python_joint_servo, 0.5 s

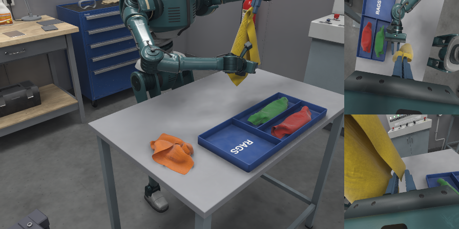R joints 63 25 -79 82 -46 43 -75, 470 88 168, -12 95 -30, 99 11 -3, 18. L joints 97 33 -61 94 -72 103 -23, 443 92 398, 0 -35 -94, -100 1 -1, 2. Torso joints 467. Base. Camera 1201 -1049 665, -65 58 -49, 67 74 -2
right.servo_j([1.092, 0.441, -1.372, 1.430, -0.798, 0.752, -1.316])
right.gripper.move(0.018)
left.servo_j([1.689, 0.584, -1.070, 1.639, -1.261, 1.797, -0.399])
left.gripper.move(0.002)
torso.move(0.467)
base.move(0.000, 0.000, 0.000)

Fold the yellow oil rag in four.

right.gripper.move(0.009)
left.gripper.move(0.000)
